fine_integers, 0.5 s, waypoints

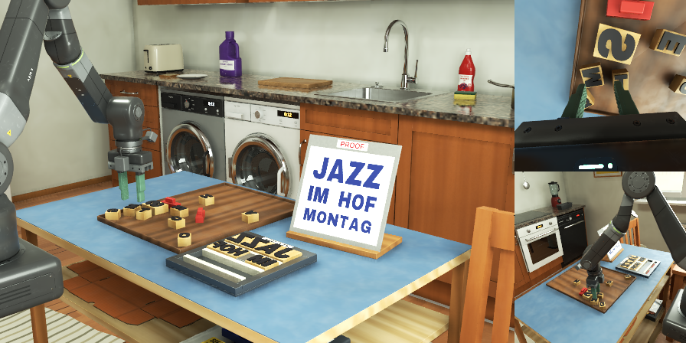R 509 131 60, 0 -1 -100, 31 -95 1, 41. Base. Camera -381 -1232 530, 68 69 -25, 71 -71 -1
50902,13085,5989,30960,4915,49,4113,0,0,0

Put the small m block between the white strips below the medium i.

51359,14683,5769,30699,6711,5,4113,-18,-20,0
